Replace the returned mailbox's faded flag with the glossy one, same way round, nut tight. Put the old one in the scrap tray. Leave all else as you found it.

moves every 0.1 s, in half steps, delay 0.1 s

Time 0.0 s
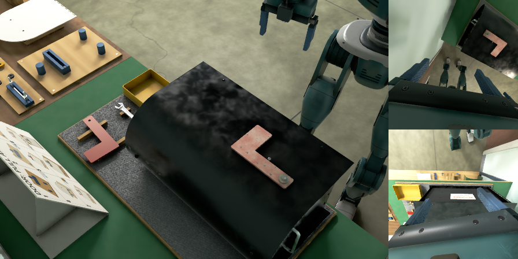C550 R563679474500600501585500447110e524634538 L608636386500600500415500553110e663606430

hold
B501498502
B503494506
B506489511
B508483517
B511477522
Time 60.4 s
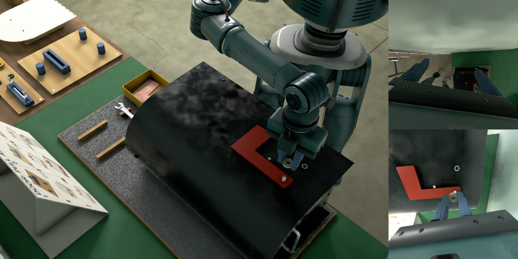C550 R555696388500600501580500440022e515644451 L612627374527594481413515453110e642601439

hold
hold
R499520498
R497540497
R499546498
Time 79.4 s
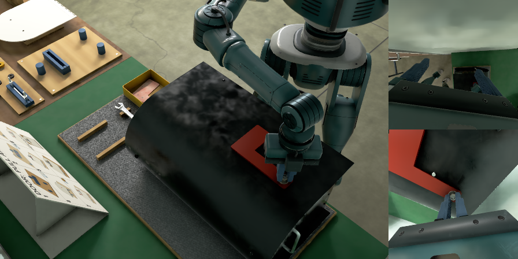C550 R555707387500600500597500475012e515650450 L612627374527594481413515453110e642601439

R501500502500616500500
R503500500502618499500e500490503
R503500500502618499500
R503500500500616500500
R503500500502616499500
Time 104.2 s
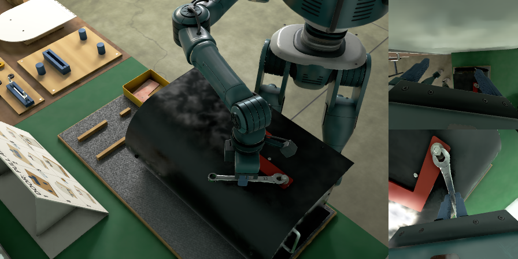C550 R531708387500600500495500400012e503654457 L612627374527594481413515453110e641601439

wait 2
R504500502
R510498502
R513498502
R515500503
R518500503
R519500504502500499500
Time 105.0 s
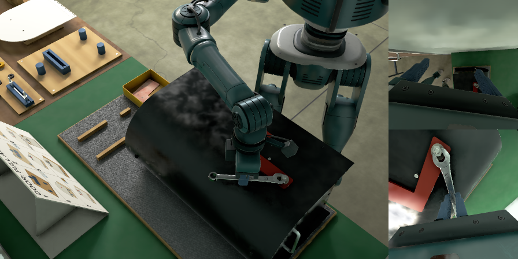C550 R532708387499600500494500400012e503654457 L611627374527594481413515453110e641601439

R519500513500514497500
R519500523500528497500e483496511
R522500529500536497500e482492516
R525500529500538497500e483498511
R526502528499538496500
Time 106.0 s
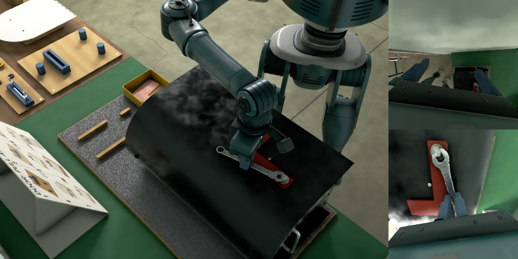C550 R535708399498600500443499418012e495653462 L611627374527594480413515453110e641601439

R537502516499542496500
R539502515499542496500
R539502512499544496500
R540500510499544496500
R542500506499544496500
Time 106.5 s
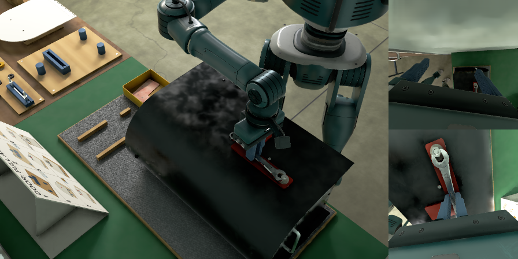C550 R540708405498600501420499440012e494653463 L611627375527594480413515453110e641601439

R542500504499544496500
R543502501497544497500
R539500503497546497500
R538500502499546496500
R537500500499546496500
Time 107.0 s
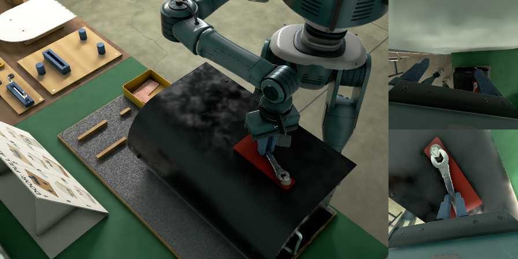C550 R548708408498600501403499474013e497653461 L612627374527594481413515453110e642601439

R537500497497548497500
R536500493497546497500
R526500491497532497500
hold
hold
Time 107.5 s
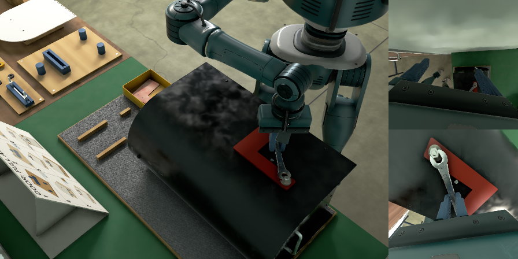C550 R554708409499600501400498501013e499653459 L611627375527594480413515453110e641601439

R504500492497502497500e497494503
R495500494497490497500
R489500496497484497500
R483500499497482500500
R485498504497488500500
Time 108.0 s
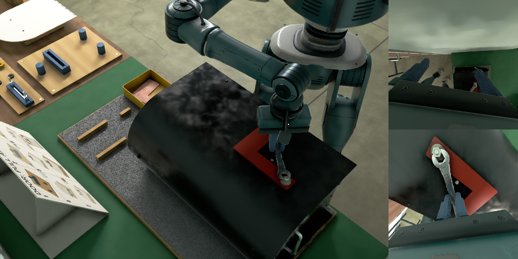C550 R553708409500600501400500491012e497652461 L612627374527594481413515453110e642601439

R491494511
R495486507
R497476503
R488466510
R473462523
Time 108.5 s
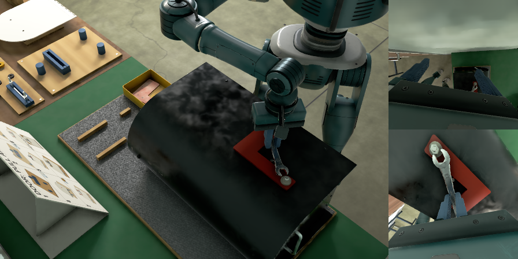C550 R550705411500600500401500488012e494650463 L612627374527594481413515453110e642601439

R445470544500506500500
R420482563501516502500
R406492574502532499500
R403498580502546499500
R399500582501558502500
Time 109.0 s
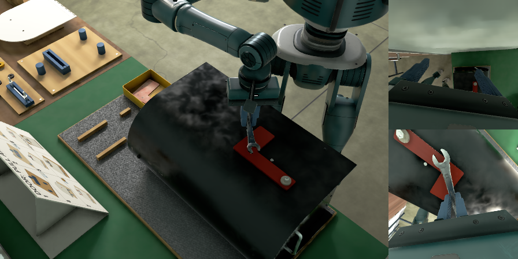C550 R531699426501600499400501505012e478649484 L612627374527594481413515453110e642601439

R400500582501564502500
R399500582502570499500
R398502584502574499500
R397502582501576502500
R398500581501578502500
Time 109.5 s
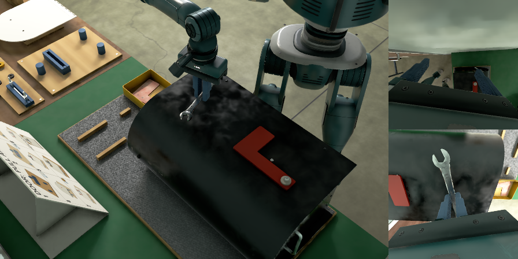C550 R504699448501600499422501563012e468652517 L612627374527594481413515453110e642601439

R399500582502582499500
R399500582502580499500
R399500582501580502500e520510601
R399500582501580502500e527514590 Le496506501
R403510580500578500500e530512579
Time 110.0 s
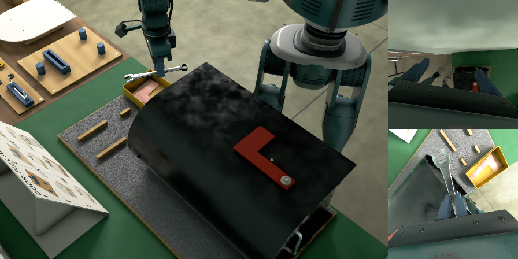C550 R477699470500600500488500599012e472654547 L612627374527594481413515453110e641602439

R407528576500574500500e529508565
R427564559501570502500
R450598537501566502500
R473618518501560502500
R490626506500552500500e495498488
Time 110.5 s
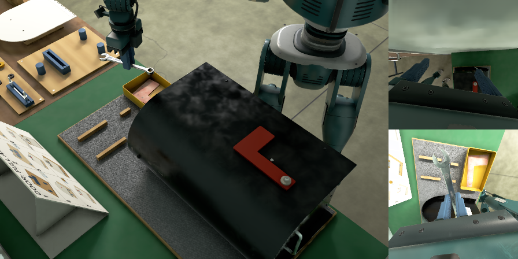C550 R457716485500600500553500585012e477654557 L612627374527594481413515453110e641601439

R499628498498538501500e489502475
R502628496498524501500e483504462 Le500500497
R502622496498510501500
R502610496
R503590497
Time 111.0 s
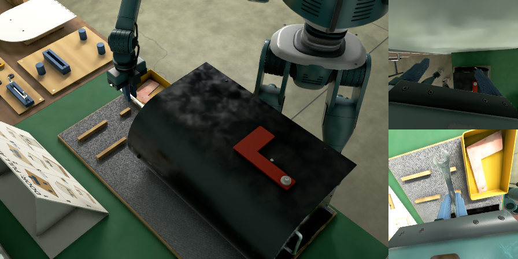C550 R457749486500600500573500569012e472655546 L612627374527594481413515453110e642601439

R503568497
R502550499
R502540499
R502534499
R500530500
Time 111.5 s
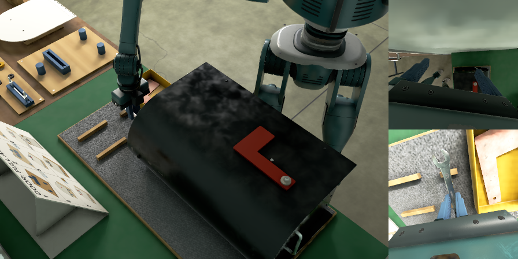C550 R457766486500600500572500569012e469657536 L612627374527594481413515453110e642601439

R500518500
hold
R502502499
hold
R502502499500500500512
hold
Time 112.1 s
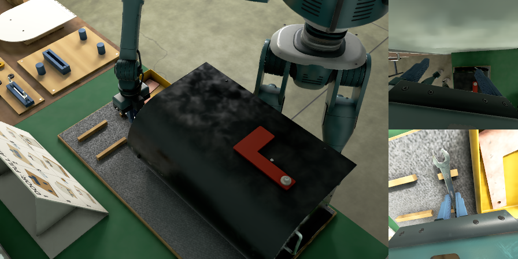C550 R457769486500600500572500569012e469658535 L612627374527594481413515453110e641601439

R500502500
hold
R500494500
R500472500
R500444500500500500536
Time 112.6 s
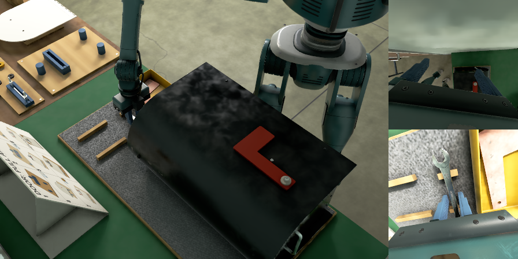C550 R457769486500600500572500569024e469658535 L612627374527594481413515453110e642601439

R498414501
R500392503
R501386502
R501394502
R500416500
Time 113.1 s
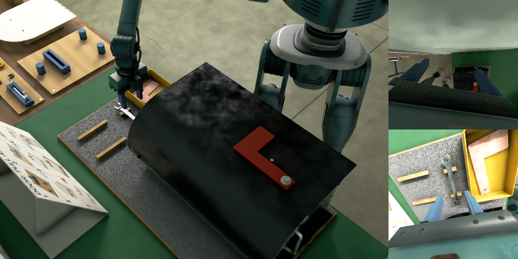C550 R457742486499600499572501569060e474653553 L612627374527594481413515453110e641601439

R500442500
R500470500
hold
hold
R500500500
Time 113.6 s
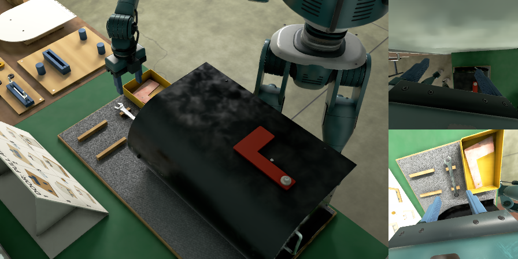C550 R457731486500600500572500569060e475653555 L612627374527594481413515453110e641601439

hold
hold
hold
hold
hold
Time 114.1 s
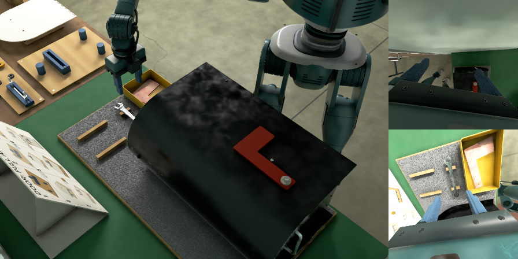C550 R457731486500600500572500569060e475653555 L612627374527594481413515453110e641601439

hold
hold
hold
hold
hold
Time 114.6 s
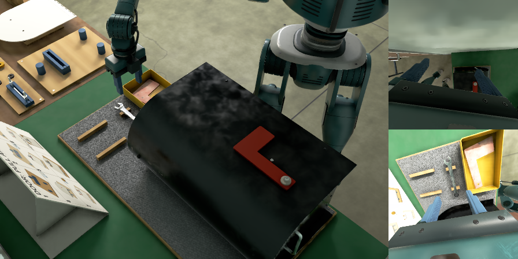C550 R457731486500600500572500569060e475653555 L612627374527594481413515453110e641601439

done
